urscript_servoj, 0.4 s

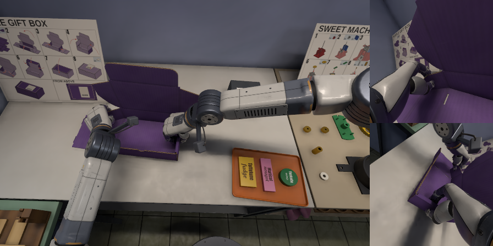R joints 97 14 -119 82 102 -33 -1, 574 43 39, -2 -9 -100, 43 90 -9, 4, tips 15 34 123, 22 52 121, 6 53 120, -10 43 54, -22 41 51. L joints 40 32 -39 84 7 -52 63, 734 248 43, 45 -13 -89, -86 -33 -38, 0, tips 15 -51 121, 23 -61 124, 6 -66 124, -10 -43 56, -22 -42 51. Torso joints 658. Camera 314 118 631, 47 -18 -87, -31 -95 3
servoj([1.7010, 0.2426, -2.0689, 1.4267, 1.7726, -0.5846, -0.0187]) # right
rq_move(245) # right
set_thumb([0.015, 0.034, 0.123]) # right
set_index([0.022, 0.052, 0.121]) # right
set_middle([0.006, 0.053, 0.120]) # right
set_ring([-0.010, 0.043, 0.054]) # right
set_little([-0.022, 0.041, 0.051]) # right
servoj([0.7010, 0.5574, -0.6735, 1.4696, 0.1260, -0.9045, 1.1033]) # left
rq_move(255) # left
set_thumb([0.015, -0.051, 0.121]) # left
set_index([0.023, -0.061, 0.124]) # left
set_middle([0.006, -0.066, 0.124]) # left
set_ring([-0.010, -0.043, 0.056]) # left
set_little([-0.022, -0.042, 0.051]) # left
set_torso([0.658])

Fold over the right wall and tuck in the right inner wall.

servoj([1.6690, 0.2477, -2.0605, 1.4116, 1.7744, -0.5755, -0.0319]) # right
rq_move(255) # right
set_thumb([0.019, 0.064, 0.110]) # right
set_index([0.021, 0.047, 0.120]) # right
set_middle([0.005, 0.048, 0.118]) # right
set_ring([-0.010, 0.043, 0.056]) # right
set_little([-0.022, 0.041, 0.052]) # right
servoj([0.7039, 0.5496, -0.6771, 1.4471, 0.1283, -0.8969, 1.1013]) # left
set_thumb([0.020, -0.068, 0.112]) # left
set_index([0.020, -0.044, 0.117]) # left
set_middle([0.005, -0.053, 0.119]) # left
set_ring([-0.011, -0.042, 0.056]) # left
set_little([-0.021, -0.041, 0.052]) # left
set_torso([0.657])
